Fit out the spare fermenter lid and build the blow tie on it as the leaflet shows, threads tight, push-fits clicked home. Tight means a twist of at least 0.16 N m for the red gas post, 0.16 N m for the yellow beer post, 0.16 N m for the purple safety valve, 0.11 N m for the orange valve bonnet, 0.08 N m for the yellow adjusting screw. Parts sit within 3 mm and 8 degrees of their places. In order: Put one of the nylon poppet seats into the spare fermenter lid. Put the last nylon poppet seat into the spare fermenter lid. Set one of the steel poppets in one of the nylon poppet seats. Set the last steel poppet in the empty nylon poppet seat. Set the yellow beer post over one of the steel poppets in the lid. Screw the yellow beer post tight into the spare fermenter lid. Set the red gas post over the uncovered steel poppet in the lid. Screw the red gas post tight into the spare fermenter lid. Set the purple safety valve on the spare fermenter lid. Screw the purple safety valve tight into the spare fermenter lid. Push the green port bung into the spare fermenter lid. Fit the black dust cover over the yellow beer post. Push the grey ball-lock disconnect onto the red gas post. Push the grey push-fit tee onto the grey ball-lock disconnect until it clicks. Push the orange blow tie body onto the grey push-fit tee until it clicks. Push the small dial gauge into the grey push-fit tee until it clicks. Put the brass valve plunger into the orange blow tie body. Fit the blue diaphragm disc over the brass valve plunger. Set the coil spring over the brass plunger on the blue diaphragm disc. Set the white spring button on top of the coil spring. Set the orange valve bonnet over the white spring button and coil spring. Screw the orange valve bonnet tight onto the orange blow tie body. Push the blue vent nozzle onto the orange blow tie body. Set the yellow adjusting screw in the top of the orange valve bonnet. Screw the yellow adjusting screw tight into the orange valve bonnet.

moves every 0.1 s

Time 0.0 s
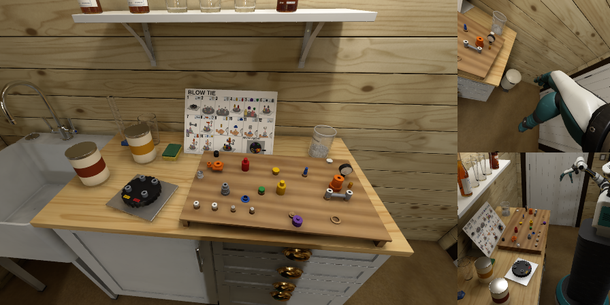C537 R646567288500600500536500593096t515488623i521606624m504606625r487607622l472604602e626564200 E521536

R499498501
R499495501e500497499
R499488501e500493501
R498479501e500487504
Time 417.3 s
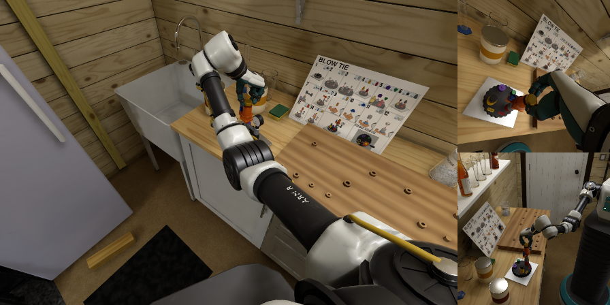C548 R520602402500600500584501555027t515526625i524567625m506568625r490543556l478542551e514589318 E479548

R500497499501446500500t500496500m500503500r500500504l501498505
R500497499501445500500t500498500r500499504l500499504
R500497499501445500500m501500500r500497504l501498504
R499497499500445500500r500498504l501499504
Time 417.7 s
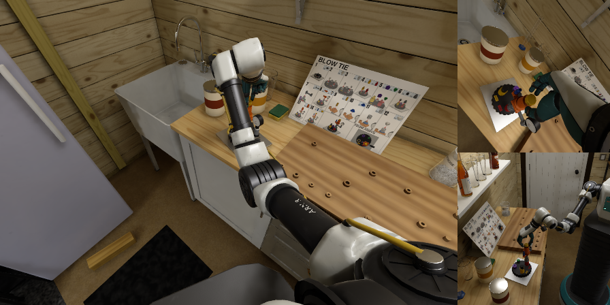C548 R520602403500600500522500598034t515522625i524571625m506571625r490541561l478539555e524600315 E479548

R499498498500445500500r500499505l501500504
R499498498500445500500
R499498498500445500500
R500497499500445501500
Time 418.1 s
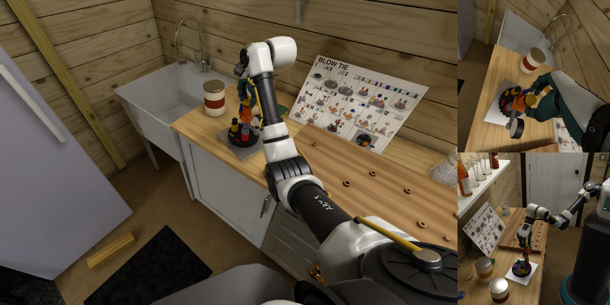C548 R519602403501600500447501585034t515522625i524571625m507571625r490540566l479539559e539599319 E479548

R500498499500446501500
R500497499500447501500
R499497498499453501500t500506500i500495500m500495500
R499497498500465501500
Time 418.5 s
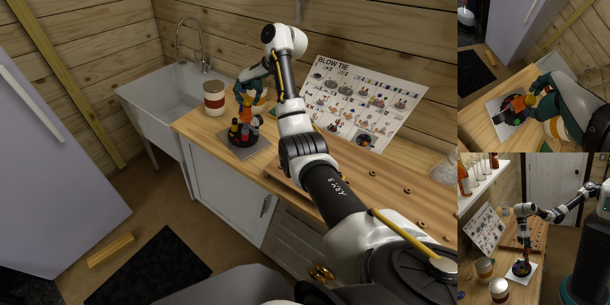C548 R519602403500600500404500527032t515523625i524570625m507570625r490540566l479539559e543585326 E479548

R499498498500476500500t500506500i500495500m500495500
R500498498500482500500t500505500i500495500m500495500
R500497498500483500500t500500499i500495500m500495500
R499498498500484500500t500502499i499500500m500499500
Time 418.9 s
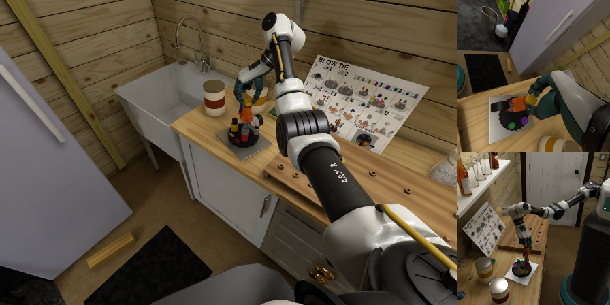C548 R520602403500600500400500497023t515527625i524564626m507565626r490540566l479539559e541573331 E479548

R499498498500484499500t500509498i499498499m500498499
R500498497501488499500t500515497i499496499m500497498r500500497l500500497
R499498497501495500500t500517496i499493498m499494497
R499498497500505500500t500515496m499493497r500500497
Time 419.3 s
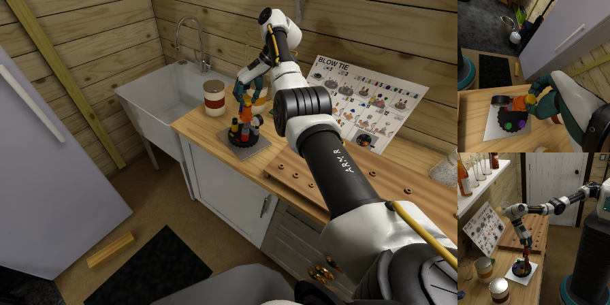C548 R520602403500600500402500481021t516529624i524565626m506565625r490540563l479539557e538562332 E479548

R499498497500512500500i499492498r500500497l501501498
R499498497500516500500l501501498
R499498498500517500500r500500497l501501498
R499498498500517500500r500501497l500500498
